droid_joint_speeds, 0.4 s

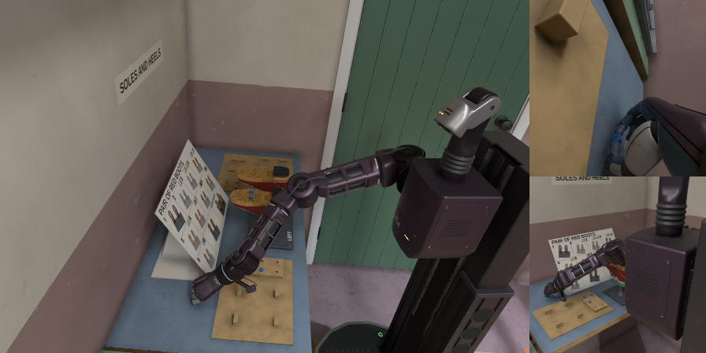R joints 75 5 -116 51 34 -37 39, 669 -18 761, 38 -43 -82, 75 66 -1, 2, tips 14 27 90, 16 48 91, 6 37 59, -8 34 52, -17 33 47. Torso joints 628. Base. Camera 585 691 1676, -10 -82 -56, -100 8 6

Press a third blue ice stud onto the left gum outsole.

[0.02, 0.02, 0.01, 0.05, 0.00, -0.03, 0.00, 1.00, 0.001, -0.004, 0.002, 0.000, 0.002, 0.003, 0.000, 0.000, -0.008, 0.000, 0.000, -0.004, -0.001, -0.002, -0.002, 0.000, 0.000, 0.000, 0.000]
